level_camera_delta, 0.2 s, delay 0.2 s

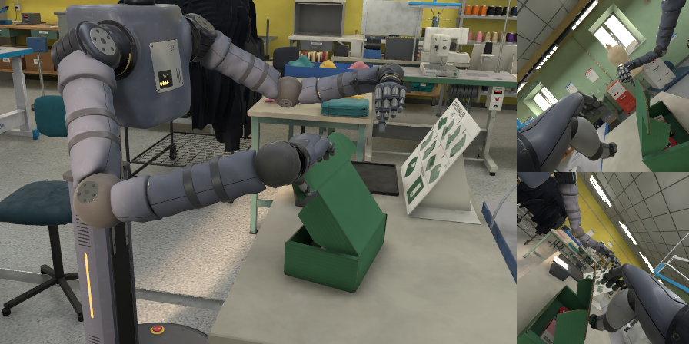R 110 342 945, 36 75 55, 18 -63 75, 62, tips 14 8 124, 21 85 126, 4 86 125, -13 86 121, -28 88 109. L 314 304 1233, -11 76 -64, 25 64 73, 62, tips 15 -8 124, 21 -85 125, 4 -85 125, -12 -86 122, -28 -88 109. Base. Camera 591, 1 34 94, 100 -2 0

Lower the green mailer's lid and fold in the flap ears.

R500500500500500500501t500500500m500501500r500500500l500500500 L464504473496521490501t500500500i500500500m500500500l500501500
